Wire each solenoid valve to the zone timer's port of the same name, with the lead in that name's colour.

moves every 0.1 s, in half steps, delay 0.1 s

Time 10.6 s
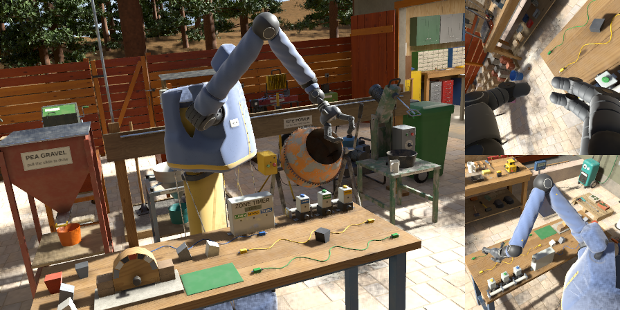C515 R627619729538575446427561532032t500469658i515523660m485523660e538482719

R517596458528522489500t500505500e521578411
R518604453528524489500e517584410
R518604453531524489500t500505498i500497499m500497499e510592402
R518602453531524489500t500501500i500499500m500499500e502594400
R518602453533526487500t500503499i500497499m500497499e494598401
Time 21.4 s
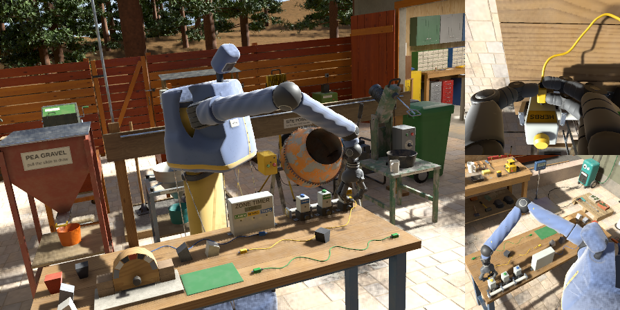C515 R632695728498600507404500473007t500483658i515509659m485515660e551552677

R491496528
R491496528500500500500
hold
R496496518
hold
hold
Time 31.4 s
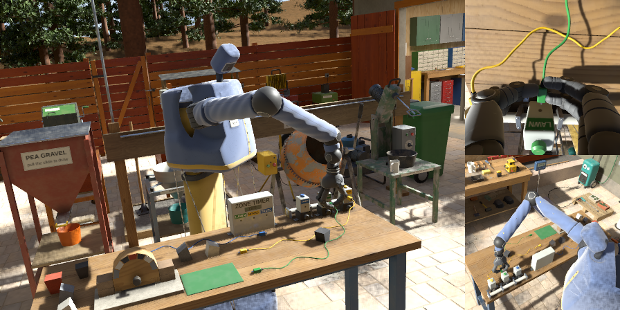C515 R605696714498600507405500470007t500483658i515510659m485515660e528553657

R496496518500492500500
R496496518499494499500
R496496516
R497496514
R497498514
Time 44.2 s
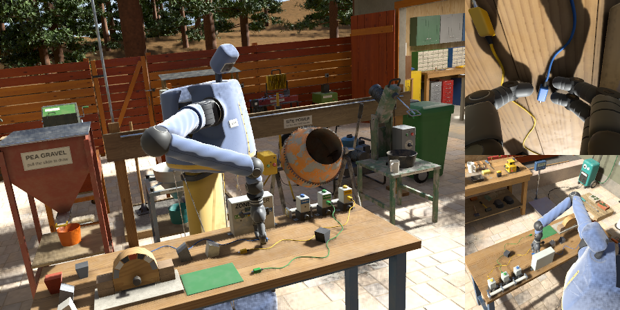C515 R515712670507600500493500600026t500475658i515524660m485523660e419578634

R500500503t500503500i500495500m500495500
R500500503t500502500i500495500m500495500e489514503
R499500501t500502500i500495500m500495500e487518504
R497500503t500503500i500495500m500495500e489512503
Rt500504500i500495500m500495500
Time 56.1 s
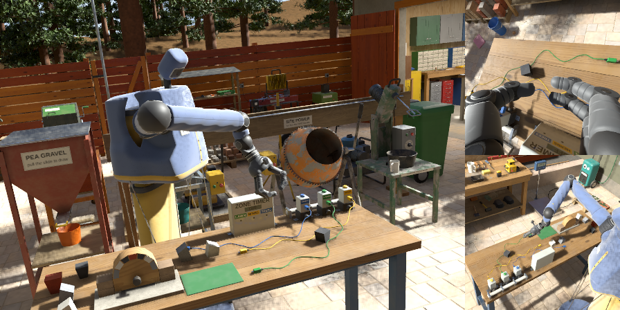C515 R536652662550582473419534452025t500476659i515523660m485523660e424551607

B497496501
B497496502
B496496502
B495495502
B495494502
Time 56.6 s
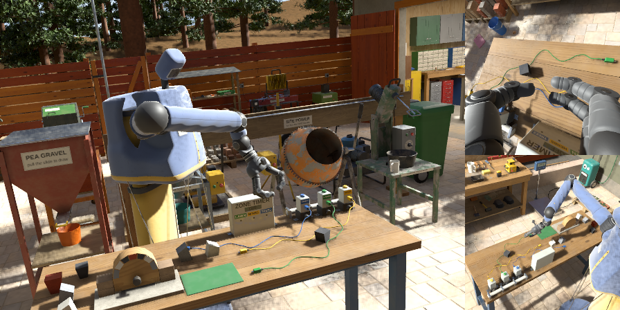C515 R534652661550582473419534451025t500476659i515523660m485523660e423551606

B495493502
B495493502
B494493502
B494492502
B494492502
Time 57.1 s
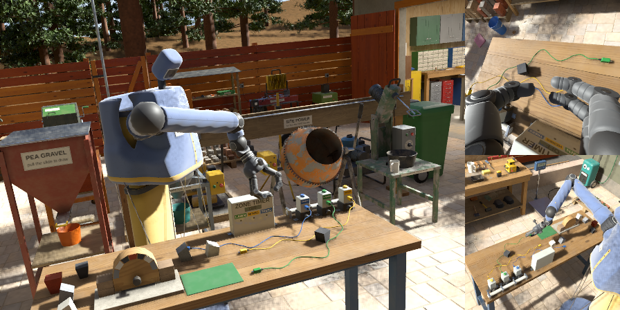C515 R530652660551582473420534451025t500476659i515523660m485523660e420551604

B493492503
B493492503
B493492502
B493492502
B493492503
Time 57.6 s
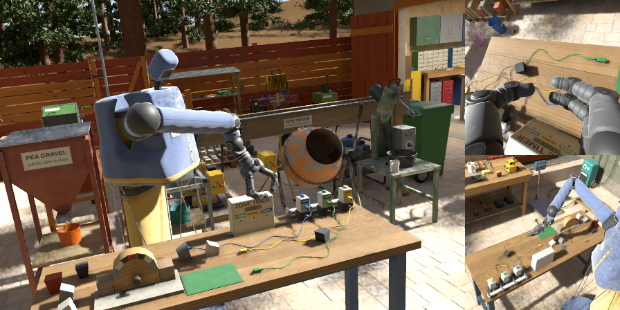C515 R526652658551582474420534450025t500476659i515523660m485523660e417551601

B494492503
B494492502
B494492502
B494493503
B494493502
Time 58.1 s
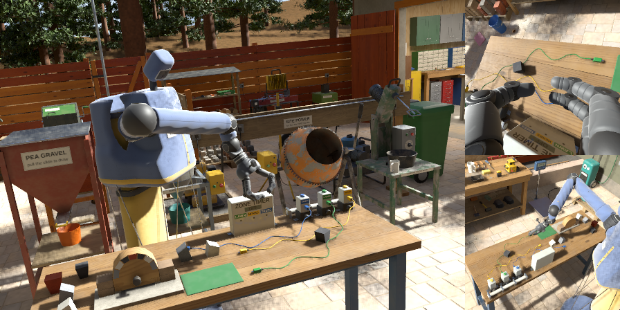C515 R522652657551582474421534449025t500476659i515523660m485523660e414551599

B494493502
B495494502
B496495502
B496495501
B496495501
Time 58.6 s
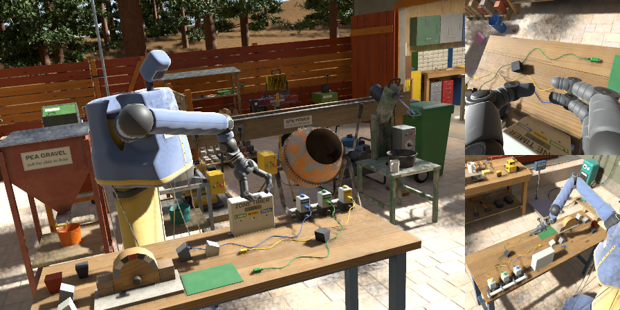C515 R520652656551582475421534449025t500476659i515523660m485523660e411551597

B497496501
B498497501
B498498501
B498499501
hold
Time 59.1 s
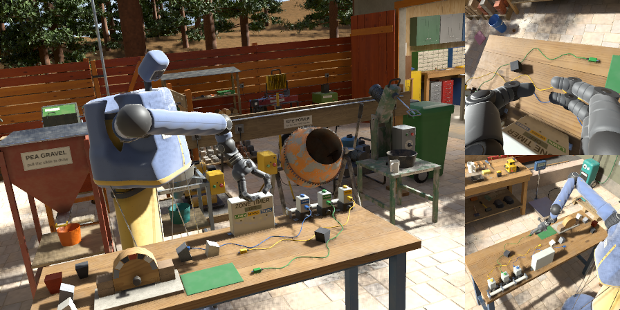C515 R519652656551582475421534448025t500476659i515523660m485523660e410551597

hold
hold
hold
hold
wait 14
B501499494
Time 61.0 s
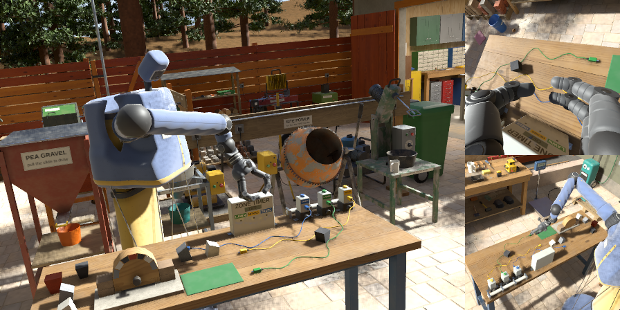C515 R519652656551582475421534448025t500476659i515523660m485523660e410551597

B503498480
B505497463
B507495449
B509494440
B510493436
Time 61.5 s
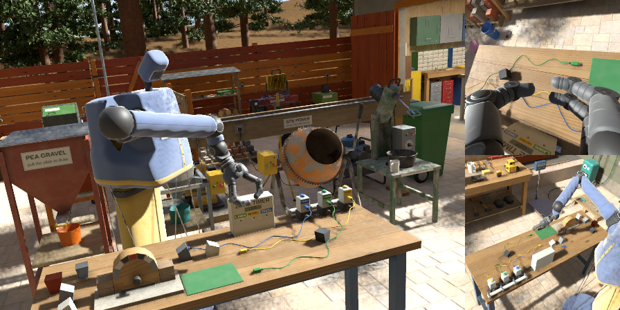C515 R502652636548582468415534459025t500476659i515523660m485523660e382551590

B509493439
B507494446
B506496459
B504498475
hold
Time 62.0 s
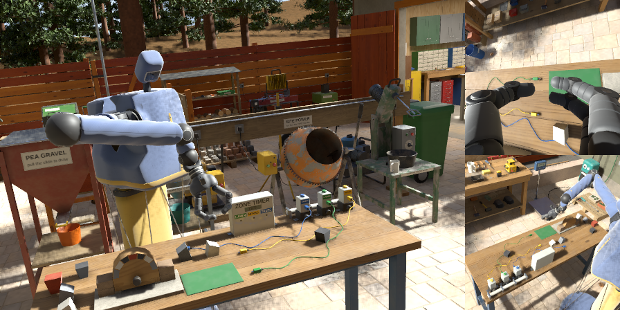C515 R472652609541582460409534476025t500476659i515523660m485523660e350551587

hold
hold
hold
hold
R512498524
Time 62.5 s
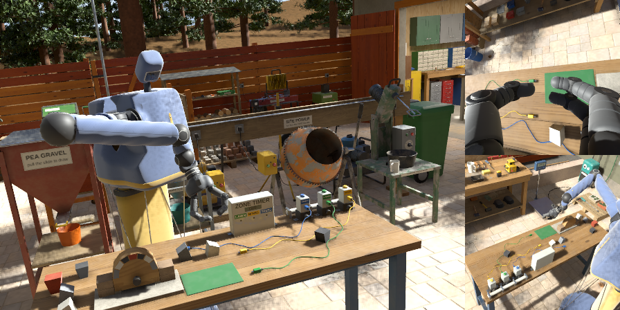C515 R471652608540582459409534477025t500476659i515523660m485523660e349551587

R529500548499496502500
R546508573500484507500
R555516587501472513500e581494507
R554526586500462517500e576498508
R547536578500456520500
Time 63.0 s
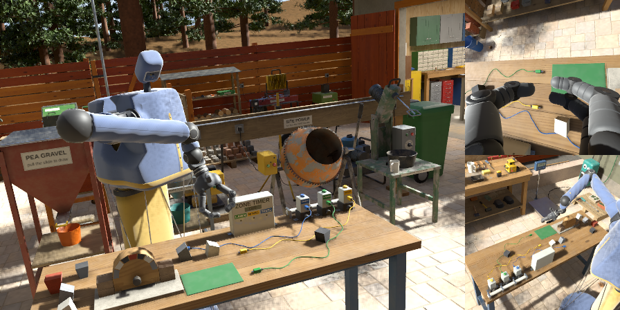C515 R482656624540585465411527463025t500476659i515523660m485523660e371548589

R538542567500452520500
R533544553500452520500
R527544542502452521500
R523546536502452521500e532522503
R521548532500454520500
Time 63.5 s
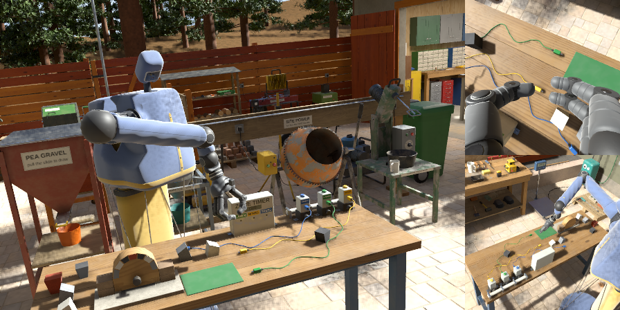C515 R491668640534592482432511427025t500476659i515523660m485523660e385553591

R518550530500454520500
R514550525502452521500
R511550518501452523500
R511550515499454522500e549514514
R509550514500454520500e556516518
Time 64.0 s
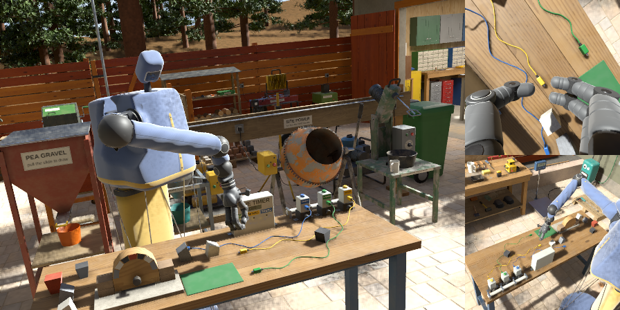C515 R496685647517598495475500403025t500476659i515523660m485523660e400558594

R508550513500454520500e558520520
R506552512500454520500e558516522
R506548509499458519500e557514524
R505540506500462517500
R502532504499468514500
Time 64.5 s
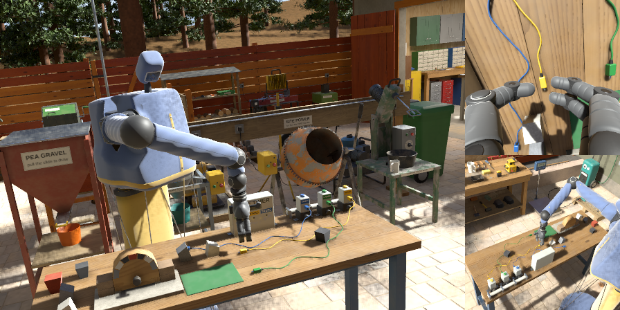C515 R498699649500600499517499401025t500476659i515523660m485523660e416562601

R500528503499476512500
R500522503500484507500
R500516503499490504500
R500506503
hold
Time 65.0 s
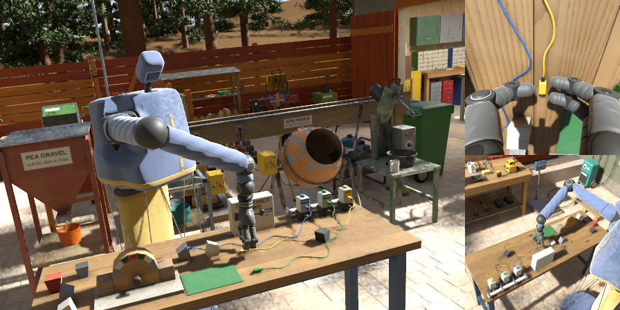C515 R498705649493600498531500405025t500476659i515523660m485523660e422564604

hold
hold
hold
R499498502
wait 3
R497510500
R494522501500498500500t500501500
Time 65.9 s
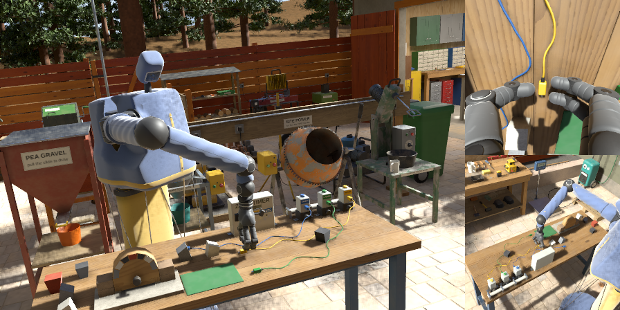C515 R497706649493600498530500405025t500476659i515523660m485523660e422565604

R494524501t500503499i500497499m500497499
R499520502t500504500i500496500m500496500
R498514503t500504500i500495500m500495500
R498508503t500503500i500495500m500495500
R499504502t500503500i500495500m500495500
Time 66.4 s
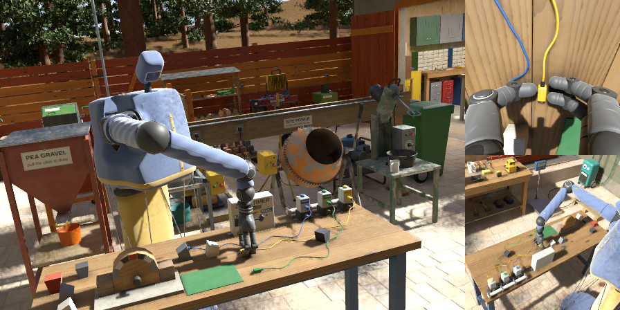C515 R497712649493600498531500405016t500480658i515519660m485519660e423569604

Rt500503500i500495500m500495500
R500500503t500498500i500495500m500501500
Ri500495500
Ri500495500
Ri500495500
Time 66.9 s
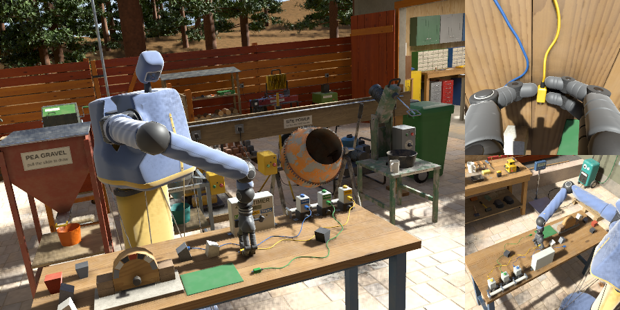C515 R497712648493600498531500405013t500479658i515511660m485517660e423569604

Ri500496500
Ri500496500
Rt500507498i500497499m500496498
Rt500514493i500492495m500490495
Rt500521488i500486491m500484491
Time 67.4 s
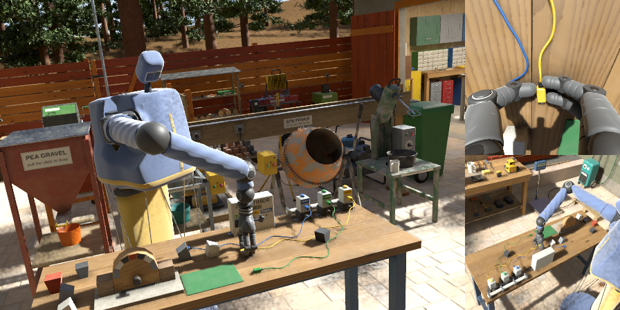C515 R497712648494600498531500405010t500480658i515508660m485517660e423569604

Rt500520488i500485490m500483491
R499496502
R499494502i500484491
R500490503t500520488
R500484503
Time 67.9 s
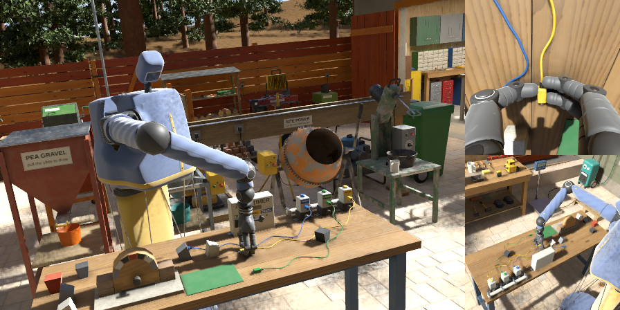C515 R497712648493600498531500405007t500482658i515508659m485516659e423569604

R500474503498502499500
R499464504498510496500
R503456507496518492500
R504454508493526485500
R506452512490534476500
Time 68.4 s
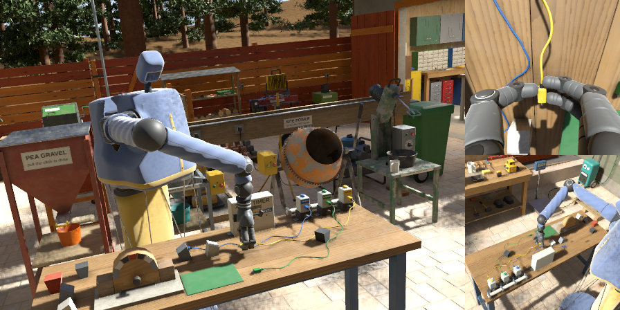C515 R497703649498600496522497402007t500482658i515508660m485516659e418564602

R511452515490538470500
R515458521493540468500
R518464523498540469500e472500487
R521468525503542472500e481502491
R525474530508544479500
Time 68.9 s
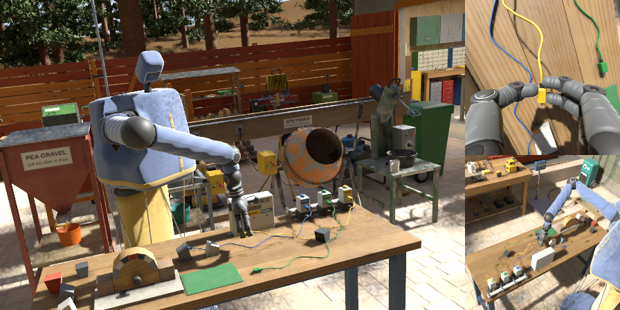C515 R502692653522597487482491402007t500482658i515508660m485516659e411562599

R527478534513546485500
R527484537517546490500
R528490540520546492500
R527496542521544498500
R523500539521542505500
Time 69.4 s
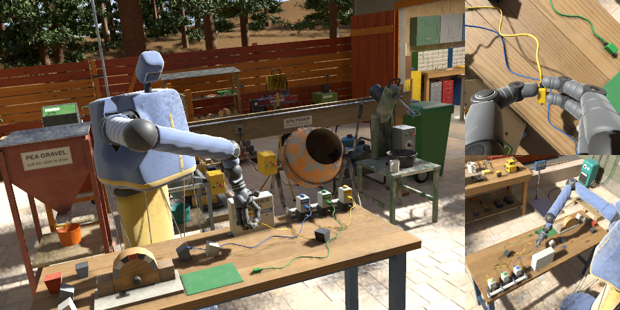C515 R509688662528596491442509419007t500482658i515508660m485516659e415566600

R519504541521542515500
R518508540520540520500e547518524
R513512539518538523500e550518529
R509514539514534525500
R501514536511530523500e544518527
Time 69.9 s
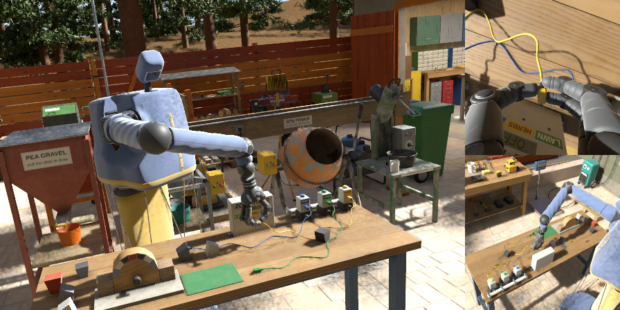C515 R514692674507600503412507452007t500482658i515508660m485516659e429571607

R500510530507526517500e540492527
R497512528505520514500e534488525
R494510525503512507500e518500513
R494504518
R497500508500502500500
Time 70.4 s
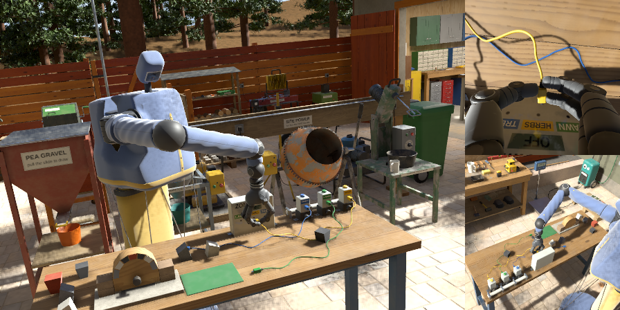C515 R513695681498600506406500467007t500482658i515508660m485516659e436570612

hold
R500498503
hold
hold
R499498512500504500500
